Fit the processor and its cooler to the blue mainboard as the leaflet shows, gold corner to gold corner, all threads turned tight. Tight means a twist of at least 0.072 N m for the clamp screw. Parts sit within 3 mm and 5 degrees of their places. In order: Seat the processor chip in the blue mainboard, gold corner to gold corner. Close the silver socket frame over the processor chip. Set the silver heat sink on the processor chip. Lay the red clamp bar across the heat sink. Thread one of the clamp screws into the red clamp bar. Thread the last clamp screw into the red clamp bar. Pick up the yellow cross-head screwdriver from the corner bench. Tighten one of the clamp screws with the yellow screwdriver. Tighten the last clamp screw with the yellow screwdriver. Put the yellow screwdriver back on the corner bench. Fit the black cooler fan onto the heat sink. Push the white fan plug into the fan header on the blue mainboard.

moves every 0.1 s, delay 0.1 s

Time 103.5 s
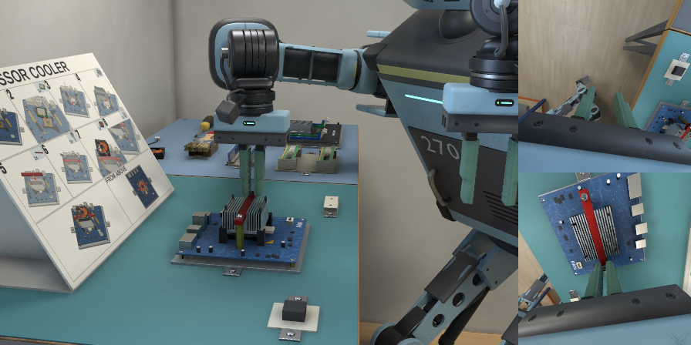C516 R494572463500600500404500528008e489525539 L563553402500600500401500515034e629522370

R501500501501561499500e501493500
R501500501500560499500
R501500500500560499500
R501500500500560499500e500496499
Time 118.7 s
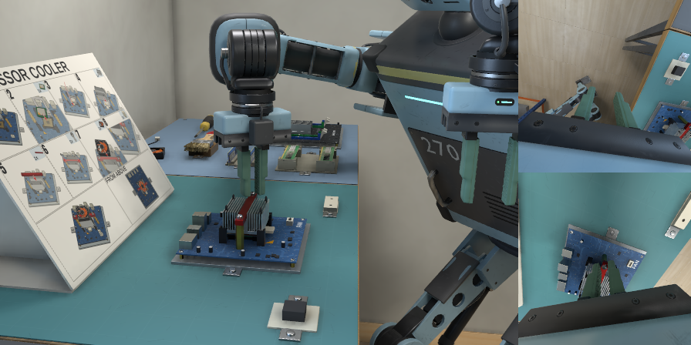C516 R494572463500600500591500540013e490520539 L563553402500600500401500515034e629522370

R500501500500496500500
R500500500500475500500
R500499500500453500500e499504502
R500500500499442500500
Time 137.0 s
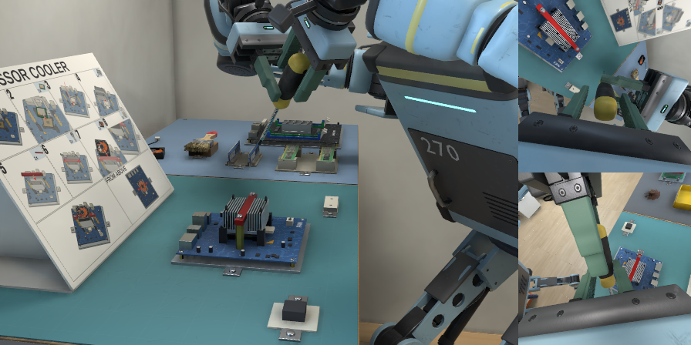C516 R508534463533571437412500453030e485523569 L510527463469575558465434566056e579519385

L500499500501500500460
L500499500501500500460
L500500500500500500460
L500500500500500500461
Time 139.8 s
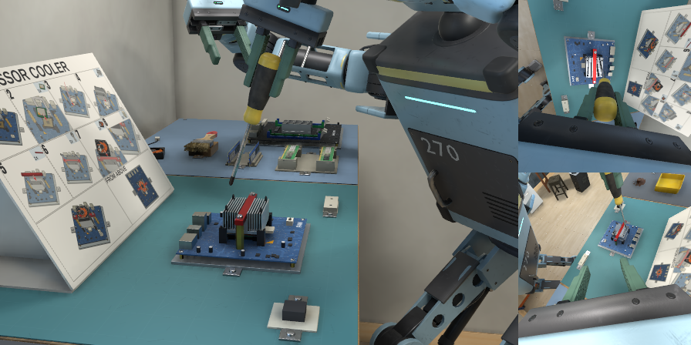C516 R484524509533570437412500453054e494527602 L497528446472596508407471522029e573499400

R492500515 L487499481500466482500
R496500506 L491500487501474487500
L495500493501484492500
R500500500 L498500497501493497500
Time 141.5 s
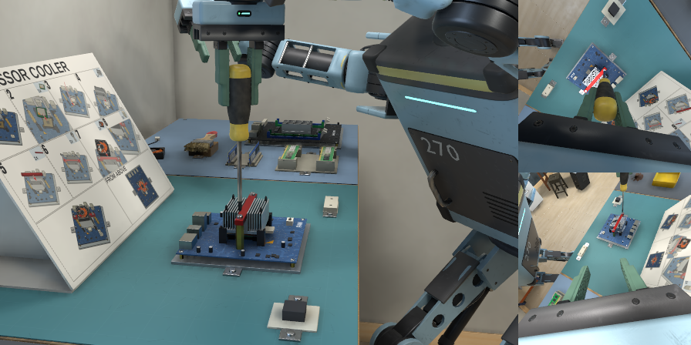C516 R479524518533571437412500453054e496528606 L491532438499600501406499467029e561499414

L500503500
L500502500
L500502500
L500502500501500500500
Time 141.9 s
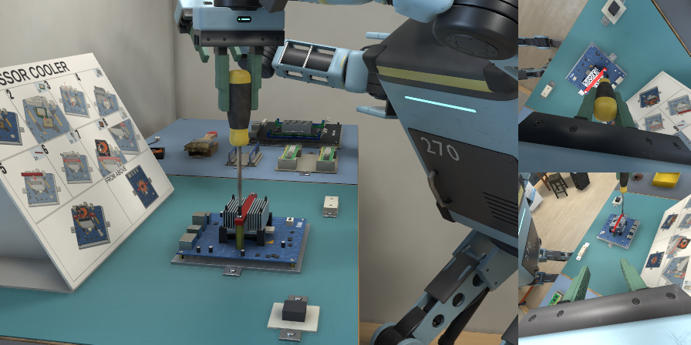C516 R479524518533571437412500453054e496528606 L491533438499600501406499467029e561500414

L500503500e502498499
Le502499499
hold
hold
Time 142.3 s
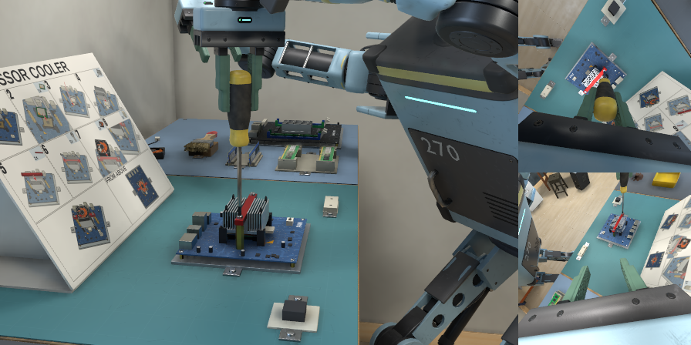C516 R479524518533571437412500453054e496528606 L491533438499600501406499467029e562499414

L500503501501511500500
L500503501501524500500
L500503501501536500500
L500503501501544499500e498504500
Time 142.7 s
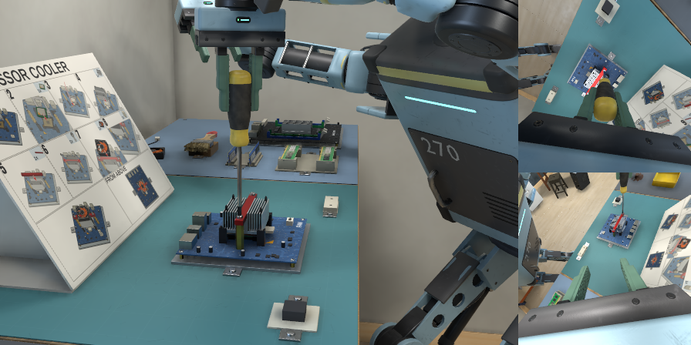C516 R479524518533571437412500453054e496528606 L491533438499600501401499483029e561500413

L500503501501547499500
L501503501501548499500
L501503500501548499500
L501502500501547500500
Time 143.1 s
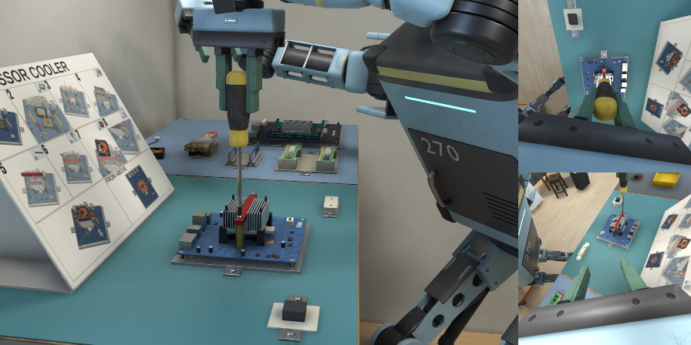C516 R479524518533571437412500453054e496528606 L491533438500600501412499547029e560502413

L501502500501547499500e499503500
L500502500500548499500
L500502500500548499500
L501502500500547499500
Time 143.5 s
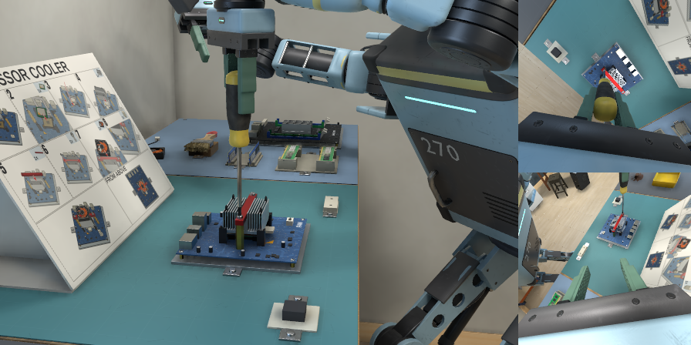C516 R479524518533571437412500453054e496528606 L491533438501600501463499593029e560503413

L501502499501542499500e499502500
L500502500500536499500
L500502500500530499500
L500502500500527500500
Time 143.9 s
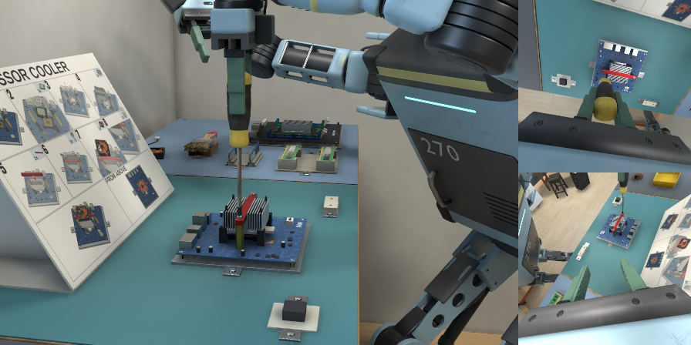C516 R479524518533571438412500453054e496528606 L491533438501600501522499597029e559504413

L500502500500525500500
L500502500500524499500
L500502500500524499500e502495501
L500502500500524499500
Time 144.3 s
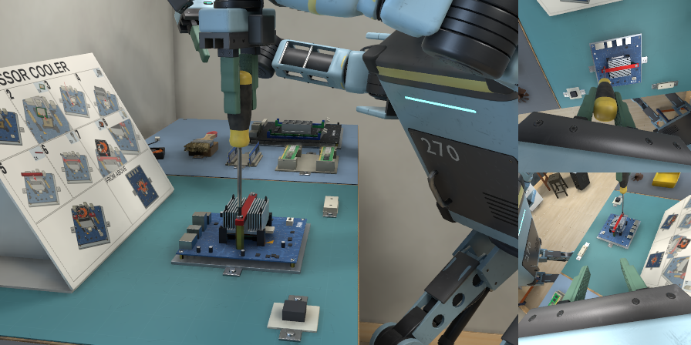C516 R479524518533571437412500453054e496528606 L491533437501600500556499583029e559506414

L500502500500524500500
L500502500500524500500e499499500
L500502499500524499500
L499502500500524499500
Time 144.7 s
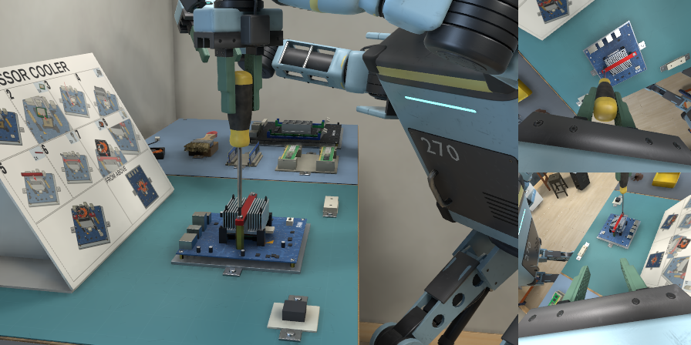C516 R479524518533571437412500453054e496528606 L491533437501600499581500559029e559504414

L499502500500525499500
L500502500500525500500
L500502500500524500500
L500502500500524500500
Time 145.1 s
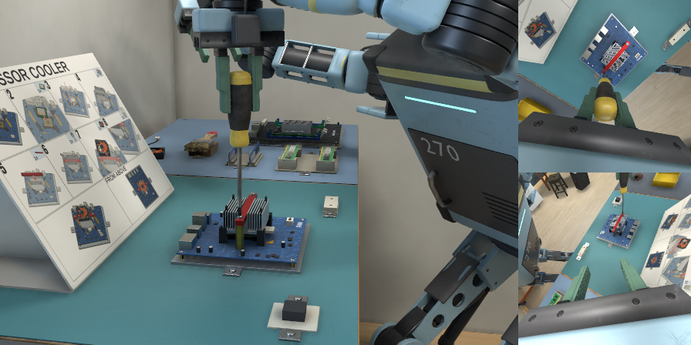C516 R479524518533571437412500453054e496528606 L491533437501600498596499527029e559505414

L499502500500525499500e501501500
L499502500500525499500
L499502500500524500500
L500502500500524500500
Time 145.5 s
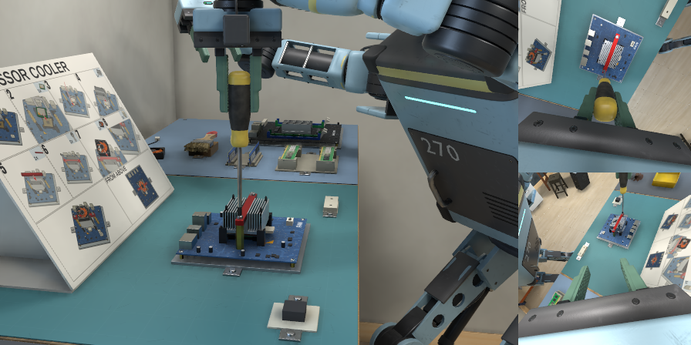C516 R479524518533571437412500453054e496528606 L491533437501600498600499493029e559505414

L500502500500519500500
L499502500500513500500
L499502500500509500500e501497500
L499502500500509500500
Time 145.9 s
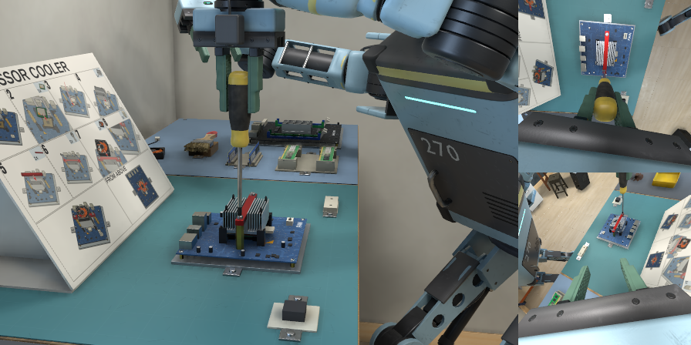C516 R479524518533571437412500453054e496528606 L491533437500600498595499468029e559506413

L500502500500509500500e501495500
L500502500500509500500
L500502500500510500500
L499502500500510500500
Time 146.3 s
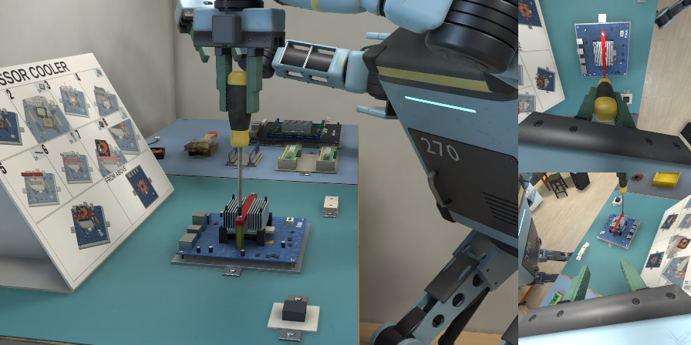C516 R479524518533571437412500453054e496528606 L491533437500600498591499458029e560504413

L499502500500510500500
L499502500500510500500
L500502500500510500500
L500502500500509500500
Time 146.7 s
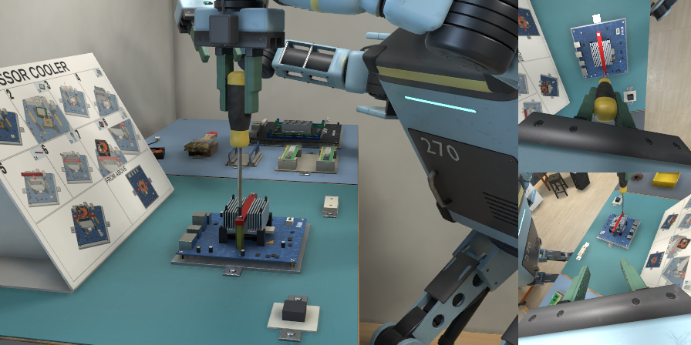C516 R479524518533571437412500453054e496528606 L491533437500600498585499447029e559504413

L500502500500509500500e500497500
L499502501500510499500
L499502501500511499500
L500502501500510500500
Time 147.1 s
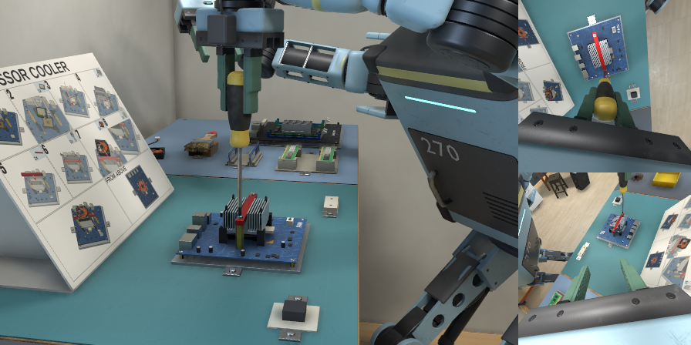C516 R479524518533571437412500453054e496528606 L491533437500600498579499438029e560504413

L500502500500510500500
L500502500500510500500
L500502500500510500500
L500502500500510500500
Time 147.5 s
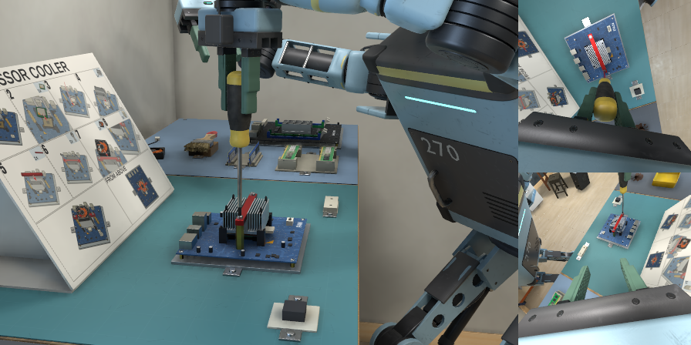C516 R479524518533571437412500453054e496528606 L491533437499600498571499430029e560504413

L500502500500510499500
L499502500500511499500
L500502501500511500500
L500502501500510500500
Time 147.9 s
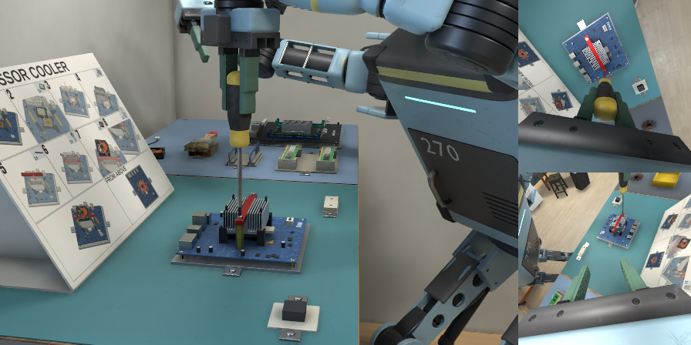C516 R479524518533571437412500453054e496528606 L491533437499600498562499422029e559505413

L500502500500510500500
L500502500500510499500
L500500500500499500500
hold
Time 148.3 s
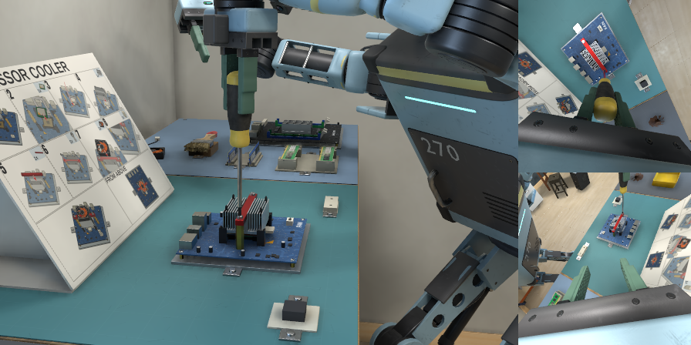C516 R479524518533571437412500453054e496528606 L491533437499600498553499415029e559505413

hold
hold
hold
L500500500500499500500
L500499500500498500500
